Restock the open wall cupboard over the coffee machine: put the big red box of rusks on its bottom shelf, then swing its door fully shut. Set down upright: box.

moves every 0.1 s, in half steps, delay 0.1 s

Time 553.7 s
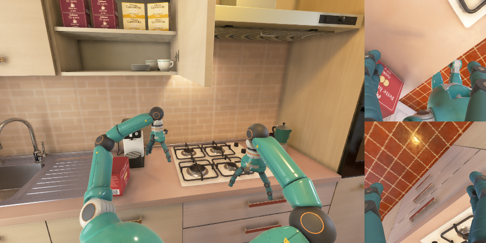C516 R564613398500600500418500557126t500425646i512574647m488574647e575589334 L464612466500600500582500443126t500575645i512426647m488426647e398589454

hold
E504511
E512536
E523567
E531591
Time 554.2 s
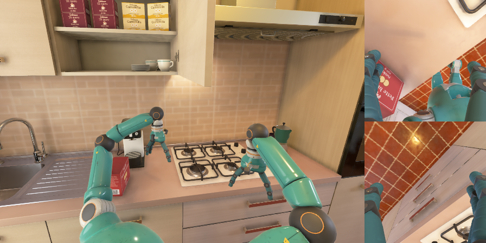C516 R564613398500600500418500557126t500425646i512574647m488574647e575589334 L464612466500600500582500443126t500575645i512426647m488426647e398589454

E533596
E526578
hold
hold
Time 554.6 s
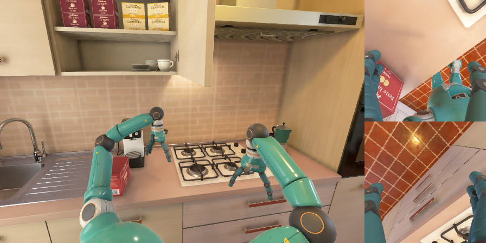C516 R564613398500600500418500557126t500425646i512574647m488574647e575589334 L464612466500600500582500443126t500575645i512426647m488426647e398589454

hold
hold
hold
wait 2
L493494482504498498500t500495500i500505500m500505500
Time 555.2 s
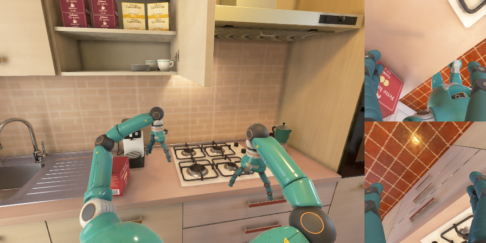C516 R564613398500600500418500557126t500425646i512574647m488574647e575589334 L464612466500600500582500443126t500575645i512426647m488426647e398589454

L482486463510496493500
L461478448515496485500t500495500i500505500m500505500
L441478441519496479500t500497500i500501500m500501500
L419482448521496473500t500493502i500505501m500505501e412550495
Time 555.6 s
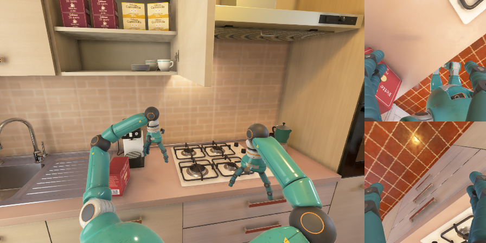C516 R564613398500600500418500557126t500425646i512574647m488574647e575589334 L458609457507599509584499445121t500570646i512432647m488432647e387592452

L404488461522498469500t500499500i500502500m500502500e399566489
L395498476520498467500t500494502i500506502m500506502e391576476
L391504484516496469500t500502499i500499499m500499499e388580460
L391510492514492471500t500495501i500504501m500504501
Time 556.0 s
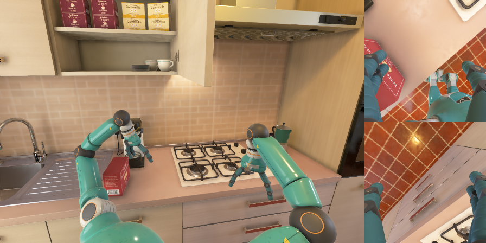C516 R564613398500600500418499557126t500425646i512574647m488574647e575589334 L441607451528593523583489446114t500566647i512435647m488435647e370603449

L396512496515488475500t500503499i500497499m500497499e398576423
L412512497513484483500i500498499m500498499e415558416
L426514496509482489500e436542417
L442514493508480496500t500502499e454528428
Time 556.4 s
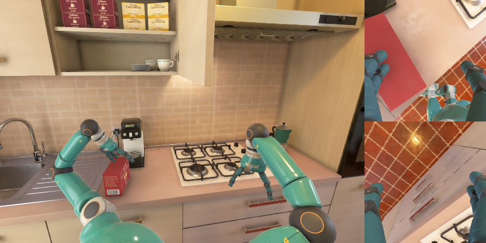C516 R564613398500600500418500557126t500425646i512574647m488574647e575589334 L419609450542583536585479451114t500566647i512435647m488435647e348619434

L449514491506474500500e467516438
L463512486502470506500e477500453
L475512483501468510500e492480468
L489510481499470514500e501466480
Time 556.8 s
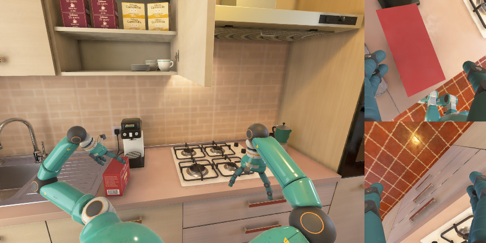C516 R564613398500600500418500557126t500425646i512574647m488574647e575589334 L408612448535581547592480467117t500568646i512434647m488434647e340623420

L499508480495472516500e509452487
L507506480493472516500e516444493
L511504481493474514500e517442487
L513504481491478513500e519444481
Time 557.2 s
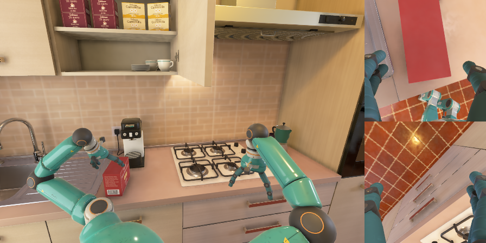C516 R564613398500600500418500557126t500425646i512574647m488574647e575589334 L406614444514585551599490489117t500568646i512434647m488434647e341614416

L513502483491480511500
L509500487492484508500
L506500492496490506500
L504502496498496502500
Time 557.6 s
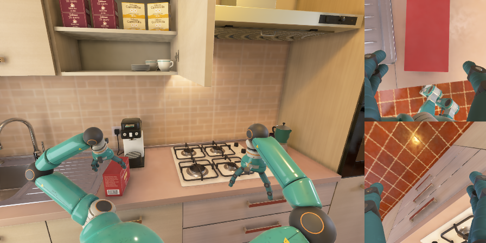C516 R564613398500600500418500557126t500425646i512574647m488574647e575589334 L408615440499589546600499504117t500568646i512434647m488434647e345603413

hold
hold
L500500500500500500500
hold
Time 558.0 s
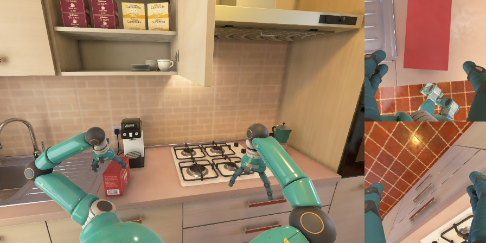C516 R564613398500600500418500557126t500425646i512574647m488574647e575589334 L408615439497589546600500507117t500568646i512434647m488434647e346601412

L500502502t500495500i500504500m500504500
L501516510t500494500i500505500m500505500
L501534518i500505500m500505500
L501544524498500500500i500505500m500505500
L501548526t500498500i500505500m500505500
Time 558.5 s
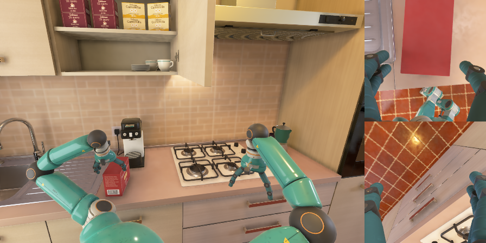C516 R564613398500600500418500557126t500425646i512574647m488574647e575589334 L409621443497589545600500506105t500562646i512440647m488440647e345605415

L499542522i500505500m500505500
L499532518500502500500t500497500i500505500m500505500
L501518510t500497500i500505500m500505500
L500506502t500497500i500505500m500505500
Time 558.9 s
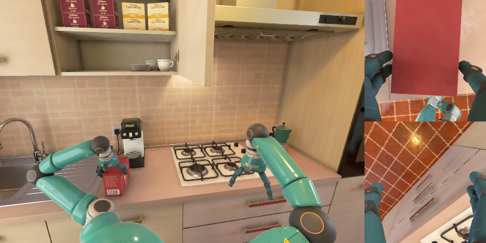C516 R564613398500600500418500557126t500425646i512574647m488574647e575589334 L409628447498589545600500506098t500560646i512445647m488445647e343608415

Lt500496500i500505500m500505500
Lt500496500i500505500m500505500
Lt500496500i500505500m500505500
Lt500496500i500505500m500505500
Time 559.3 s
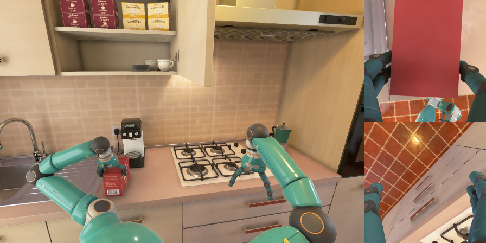C516 R564613398500600500418500557126t500425646i512574647m488574647e575589334 L409629447498589545600500506088t500555646i512450646m488450646e343609415

Lt500496500i500505500m500505500
Lt500496500i500505500m500505500
Li500503500m500503500
Lt500488500i500509500m500509500
Lt500479499i500516499m500516499
Lt500476498i500518498m500518498
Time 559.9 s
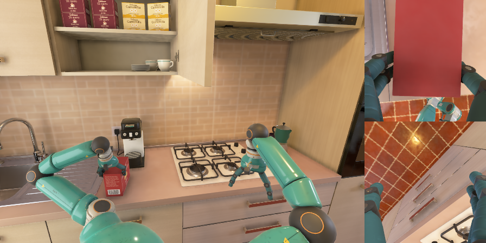C516 R564613398500600500418500557126t500425646i512574647m488574647e575589334 L409629447497589545600500506080t500551646i512454647m488455647e343609415

Lt500475498i500520498m500520498
Li500520498m500520498
L500498500
R500492500e500494498 L500492500t500475497e500490492
R500480498e498482498 L500480500e497476486
R498468498e496468496 L500468498502500500500e497464486
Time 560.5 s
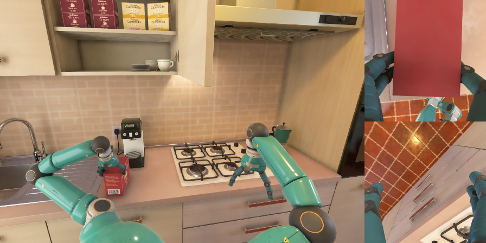C516 R564611398500600500418500557126t500425646i512574647m488574647e574589334 L409628447497589545600500506077t500550645i512456647m488456646e343608414

R498458498e494460498 L500458498e497456490
R500450500e492456500 L500446498e500452496
R500446500502500498500e490454501 L500444498e502452498
R500456500e494460498 L500454500502500500500e500458496
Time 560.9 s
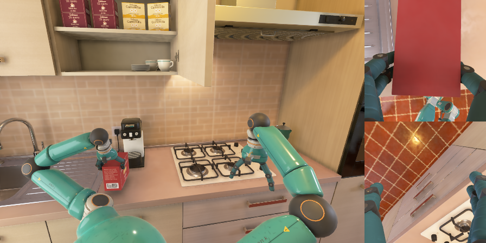C516 R564600398500600501418500557126t500425646i512574647m488574647e572578334 L408616446497589545600500506077t500550645i512455647m488456646e343596412

R500460498500500500500e496462498 L500458500e498460496
R500460498e494460498 L500458500e498458496
R500460500e496460498 L500460498e498458496
R500458500e494458498 L500456498502500500500e498456498
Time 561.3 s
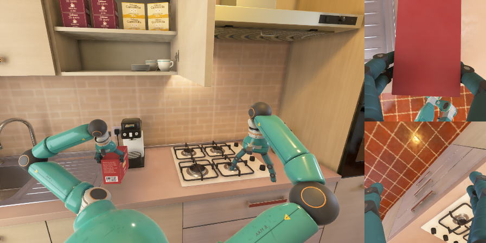C516 R564591398500600501418500557126t500425646i512574647m488574647e571569333 L408607446498589546600500506077t500550645i512455647m488456646e343587412

R498456500e494456498 L500454500e498454496
R498458498e496458498 L500456500e498454496
R500458498e496458496 L500458498e496454496
R502458500e496458498 L500456498e496452496
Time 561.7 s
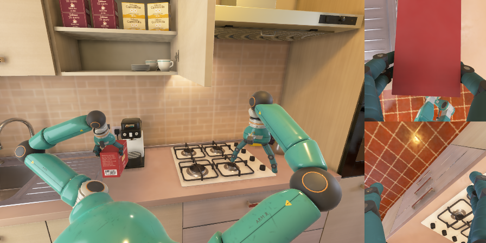C516 R563582397500600501418500557126t500425646i512574647m488574647e570562333 L408599446498589546600500506077t500550645i512455647m488456646e342579411

R500458500e496458498 L500456500e496450494
R500460500e494458498 L500458500e496448494
R502466502e496462498 L500464500e496450494
R502480504e498466496 L502474502e494452494
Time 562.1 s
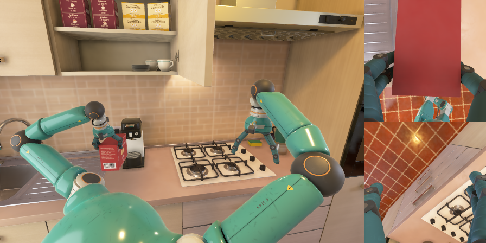C516 R563573397500600501418500557126t500425646i512574647m488574647e569552333 L408590446498589546600500506077t500550645i512455647m488456646e342568411

R502496504 L504488504500500500500e498468494
R502504504498500502500 L502498502
hold
hold
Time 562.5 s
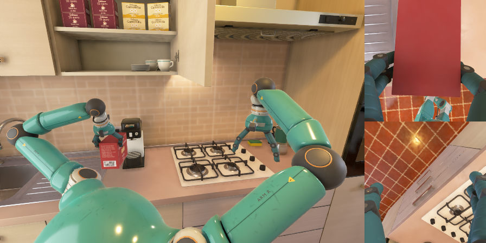C516 R564573398499600499418500557126t500425646i512574647m488574647e568548333 L409588447497589545600500506077t500550645i512455647m488456646e341561410

hold
hold
L508488504508500500500t500480498i500517498m500517498e504488494
L517480509516502501500t500482499i500515499m500514499e509476487
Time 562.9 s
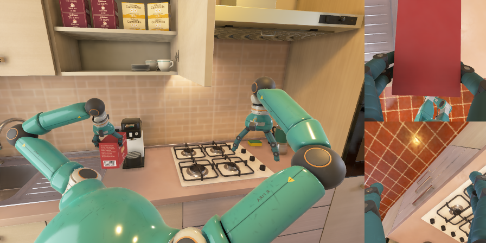C516 R564572398499600500418500557126t500425646i512574647m488574647e568548333 L409587447498588547600500506077t500550645i512455647m488456646e341561409

L522466509526502501500t500484500i500513499m500513499e512476493
L524454509532502500500t500486500i500512499m500512499e516478499
L520436507536502502500t500487500i500512499e515472485
L514418505540502502500i500511499m500511500e513470473
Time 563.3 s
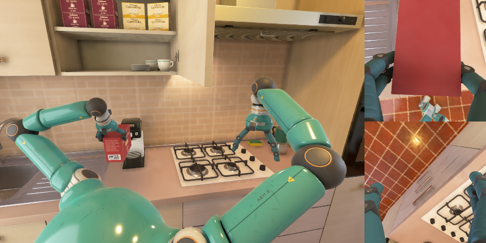C516 R564572398499600500418500557126t500425646i512574647m488574647e568548333 L413580450497578562600500505078t500550645i512455647m488455646e343557408

L504404502542504502500t500487500m500510500e507478474
L494400498540502502500t500488500i500510499e501486472
L488404497538502502500e498490470
L486414497534502502500e497494472
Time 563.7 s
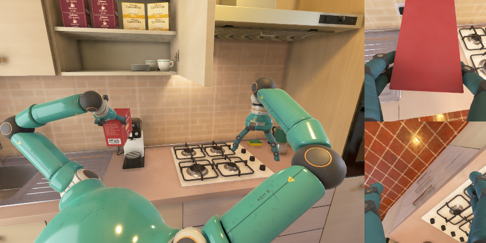C516 R564572398499600500418500557126t500425646i512574647m488574647e568548333 L414559451497557582600500503078t500551645i512455647m488455646e345551403

L488430497526500501500m500509500e497498480
L490452499518500501500e499500488
L494474500510500501500t500488500i500509499
L498490500506500500500
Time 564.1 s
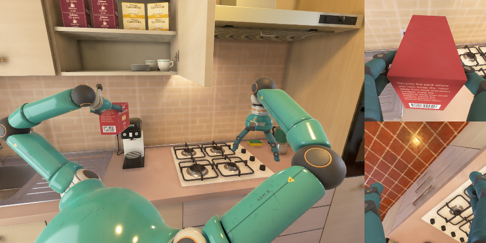C516 R564572398499600500418500557126t500425646i512574647m488574647e568548333 L411546451498543590600501502078t500551645i512455647m488455646e345551398

hold
hold
L496484498506500502500
L492464496514500501500
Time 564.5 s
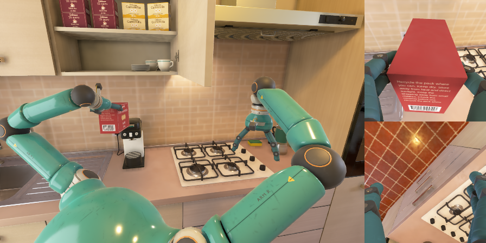C516 R564572398499600500418500557126t500425646i512574647m488574647e568548333 L411544451498540591600501502078t500551645i512455647m488455646e344551398

L486442497522500501500
L482426497528500501500
L476414497532500500500
L474408499536498502500
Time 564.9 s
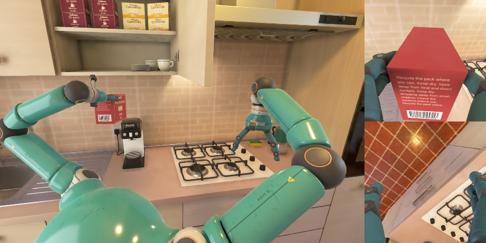C516 R564572398499600500418500557126t500425646i512574647m488574647e568548333 L408531451497525597600501502078t500551645i512455647m488455646e344551396

L474406499536498502500e496506508
L474406499536498502500e499508524
L474408501536498500500
L472406503538498500500
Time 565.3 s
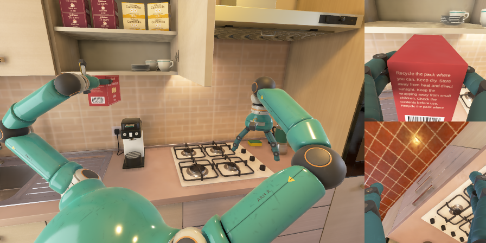C516 R564572398499600500418500557126t500425646i512574647m488574647e568548333 L402510451496500600600501504078t500551645i512455647m488455646e343552398

L474406501538496502500
L476408503536494502500e505502526
L478408507536494502500e510500530
L481408511536494502500e507496516
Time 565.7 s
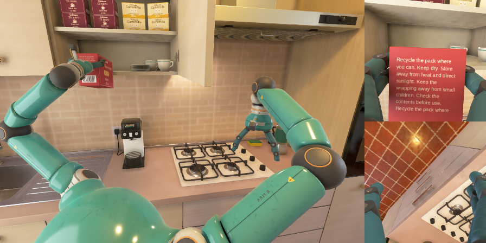C516 R564572398499600500418500557126t500425646i512574647m488574647e568548333 L396487452493471595600500508079t500551645i512455647m488455646e344553402

L486414509534492504500e508490502
L492426506528492503500
L498446508520494503500
L500464506514496501500
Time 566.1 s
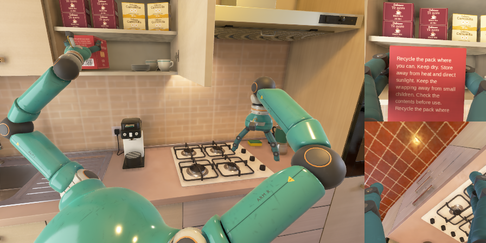C516 R564572398499600500418500557126t500425646i512574647m488574647e568548333 L393472454489454588599500513079t500551645i512455647m488455646e346551401

L500482504
hold
L498498498502500500500
hold
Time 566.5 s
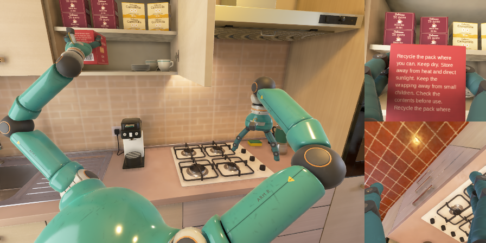C516 R564572398499600500418500557126t500425646i512574647m488574647e568548333 L393469455488450586599500514079t500551645i512455647m488455646e347549401

L500500502t500485500i500512499m500512500
L499508516502498500500t500480499i500516498m500515499
L496514534502496502500t500479499m500516499
L493516554500496502500i500517498
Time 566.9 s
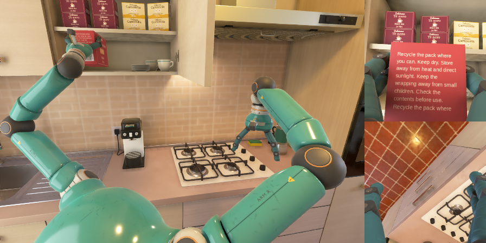C516 R564572398499600500418499557126t500425646i512574647m488574647e568548333 L393470458487450585599500516078t500550646i512455647m488456646e346550403

L494514568500496500500
L494510576500496500500
L492504581
L490502583502498500500
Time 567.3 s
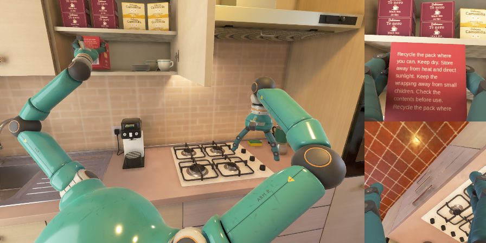C516 R564572398499600500418500557126t500425646i512574647m488574647e568548333 L392473472485450585598501518077t500550646i512455647m488456646e347552408

L490500583502498500500
L492500583
L492500581502498500500
L492502581
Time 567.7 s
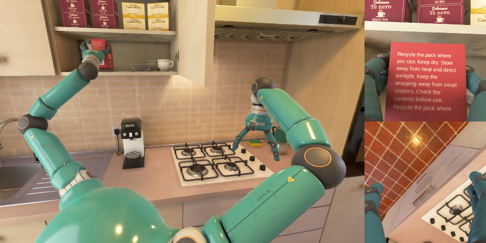C516 R564572398499600500418500557126t500425646i512574647m488574647e568548333 L389473493483450585598500520077t500550646i512455647m488456646e351552414

L494502578502498502500
L494510568
L495518554
L496524532500500500500
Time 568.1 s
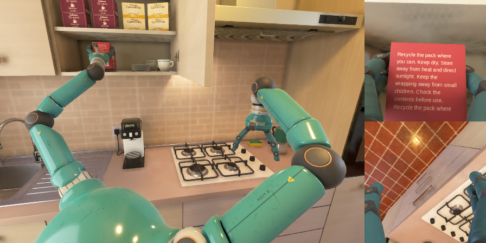C516 R564572398499600500418500557126t500425646i512574647m488574647e568548333 L388475506482450585598501521077t500550646i512455647m488456646e354550417

L497524512
L500514502
L500506502
hold
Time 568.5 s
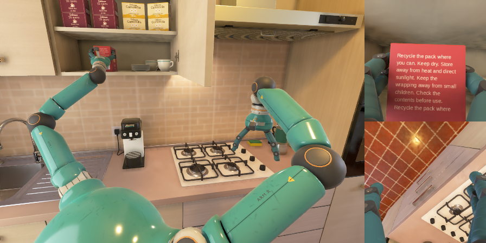C516 R564572398499600500418499557126t500425646i512574647m488574647e568548333 L387478509482449584598500521077t500550646i512455647m488456646e353553420

hold
R502498498510494499500 L502506502498500500500t500485500i500512499m500512500
R506496496522488501500e510500453 Lt500495500i500504500m500504500
R510492491534482502500 L502504502t500501500i500499500m500499500
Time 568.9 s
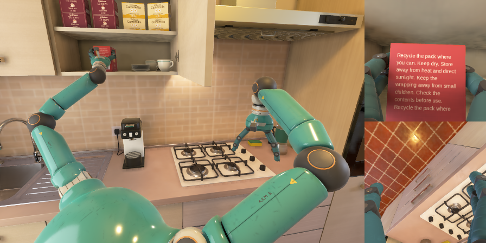C516 R564572398499600505416497554126t500425646i512574647m488574647e569549331 L387478509482449584598500521078t500550646i512455647m488455647e353553420

R511490489542476502500 Lt500502500i500498500m500498500
R512488493548472503500 L502502502t500503500i500497500m500497500
R510484495552472505500 L502500500t500504500i500496500m500496500
R508478500552472505500 L503502484t500511500i500488500m500487500
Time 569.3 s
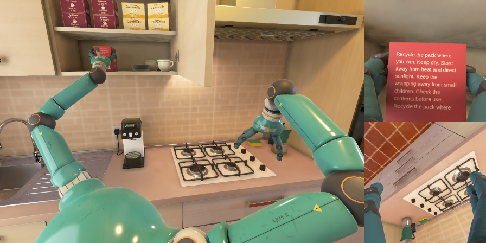C516 R566570397494593536408480534126t500425646i512574647m488574647e573553315 L388479509482450585598501521084t500553646i512452647m488452647e353553420

R504472502552472505500 L506508464t500516500i500482500m500482500
R498466508554472505500 L509516445t500512500i500484500m500483500
R495460514554472505500 L512524431498498498500t500507500
R491454521554474505500 L514538427494492498500
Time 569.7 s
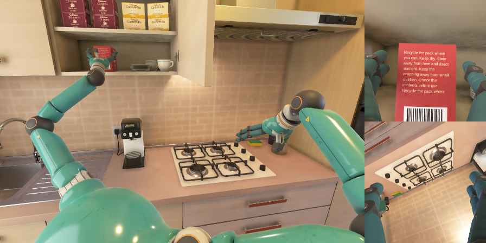C516 R566563399480571567405470504126t500425646i512574647m488574647e576562300 L389481500483450585598501520117t500568646i512434647m488434647e350556420

R485448527554474507500 L512554431490488501500
R478440535554474507500 L509570441488484499500
R470434544554476507500 L508582454484480497500t500499500e491500488
R464430548554478507500 L502590468484478497500e488478461
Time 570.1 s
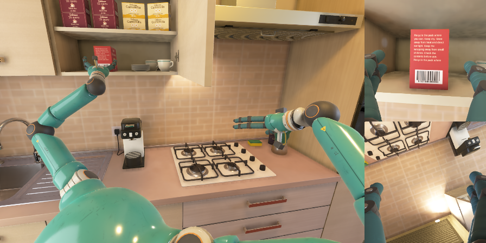C516 R562550406463539584408470473126t500425646i512574647m488574647e576566294 L392494486475456586596502529121t500570646i512432647m488431647e348562423

R460426548552480507500 L495592478486478497500e489462439
R455424552550482507500 L487596491486480495500e493468446
R451426555546486508500 L482596503488482493500e497488474
R449426557542488508500 L479586513492486492500
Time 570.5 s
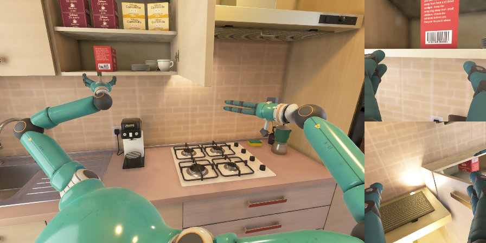C516 R553532417449504586415481451126t500425646i512574647m488574647e578567301 L391515482460466585590504543120t500569646i512432647m488431647e345557413

R447426557538490508500 L477568517496490494500
R445428555536492508500 L481548515498494496500
R443430553534492506500 L489532511500496498500
R449436549530496506500 L494514506
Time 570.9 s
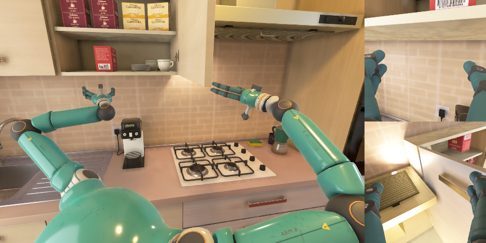C516 R541516429444477579420492441126t500425646i512574647m488574647e580568317 L386528485453470583587502549120t500569646i512432647m488431647e344557411

R454444542526498507500
R466458532518498503500
R477472521512498501500
R488486509506500502500
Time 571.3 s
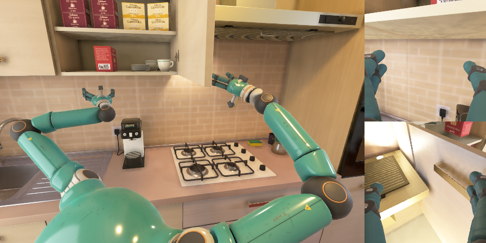C516 R531504438442462572422501438126t500425646i512574647m488574647e578569336 L386529485453470583587502550120t500569646i512432647m488431647e344557410

hold
hold
hold
hold
R484500499
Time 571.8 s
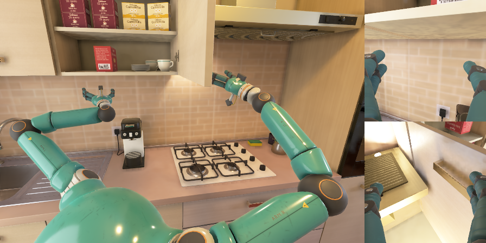C516 R531503438443461572421501438126t500425646i512574647m488574647e578569337 L386529485453470583587502550120t500569646i512432647m488431647e344557410

R468502496
R460500492
R457500490500502500500 L500502500
R449500489500504500500
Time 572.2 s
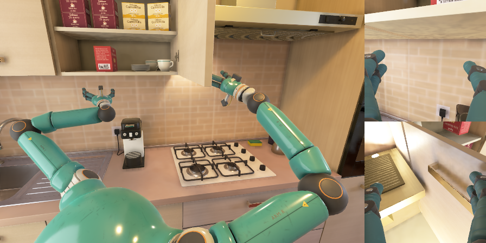C516 R524503437443461572421501438126t500425646i512574647m488574647e577567336 L386529485453470583587502550120t500569646i512432647m488431647e344557410

R439500487502506502500
R413500489502506500500i500505498
R397500491502508500500i500507498
R394500494500508500500i500509497
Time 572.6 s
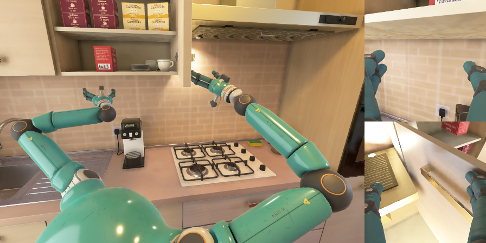C516 R514504435446460574419500441126t500425646i512568649m488574647e576562334 L386529485453470583587502550120t500569646i512432647m488431647e344557411

R398500499500508500500i500510497 L498500500
R404500507502510500500
R407504513502508500500i500499500e452450537
R409502521502508500500e448458547
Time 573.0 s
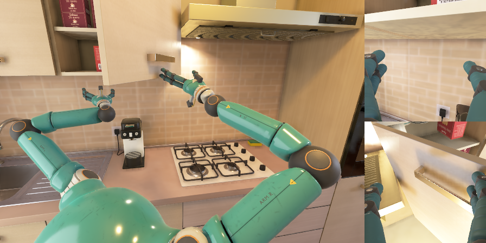C516 R492503435451459577416501446126t500425646i512578646m488574647e567548337 L386529485453470583587502550120t500569646i512432647m488431647e344557411

R409502527502508500500i500497501
R414502533500508500500
R416500535500508500500
R420500542502508500500e427472554
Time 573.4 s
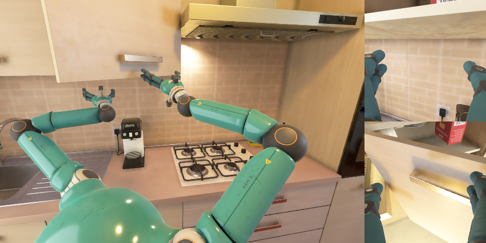C516 R473504441455458579413501451126t500425645i512575647m488574647e555540348 L386530485453470583587502550120t500569646i512432647m488431647e344557411

R422502548502508500500e423478554
R427500552502508502500e423486554
R433500554502508502500e427502560
R437500557502508500500e431516564
